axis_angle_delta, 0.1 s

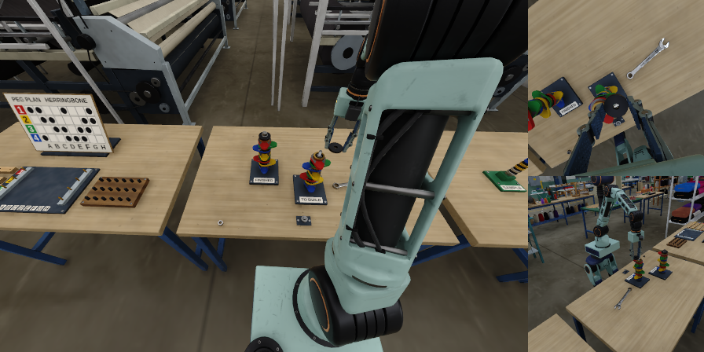R 492 -95 1116, 0 0 -100, -25 -97 0, 49. Base. Camera -4 139 1542, 62 3 -78, 5 -100 0

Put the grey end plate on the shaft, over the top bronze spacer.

position: 0.4 1.2 0.5; gripper: 4.5
base: 0.0 0.0 0.0
